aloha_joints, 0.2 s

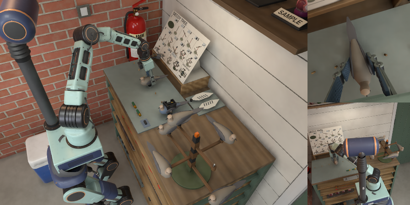R joints -60 47 -39 89 31 44 13, 544 311 61, 21 0 -98, 0 -100 0, 48. Torso joints 327. Base. Camera 35 -785 1092, 30 63 -72, 90 -43 0
[-1.053, 0.824, -0.683, 1.557, 0.541, 0.770, 0.221, 0.34, 0.327, 0.000, 0.000, 0.000]

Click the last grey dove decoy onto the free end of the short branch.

[-1.061, 0.799, -0.696, 1.557, 0.525, 0.792, 0.228, 0.28, 0.327, 0.000, 0.000, 0.000]
